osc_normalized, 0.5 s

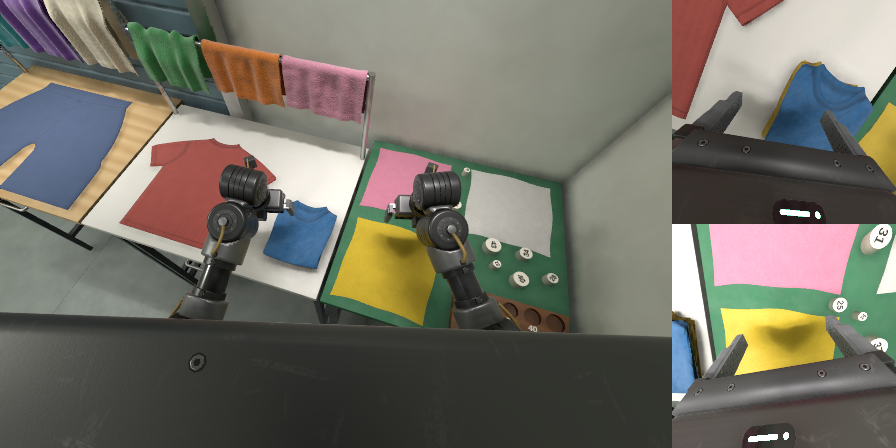R 495 -181 902, 25 0 -97, 0 -100 0, 110. L 506 195 903, 29 0 -96, 0 -100 0, 110. Base. Camera 116 2 1563, 47 2 -88, 4 -100 0

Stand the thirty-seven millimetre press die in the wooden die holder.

[-0.143, -0.281, -0.041, 0.022, 0.045, -0.396, -0.13, 0.000, 0.000, 0.000, 0.000, 0.000, 0.000, -1.00, 0.000, 0.000, 0.000]
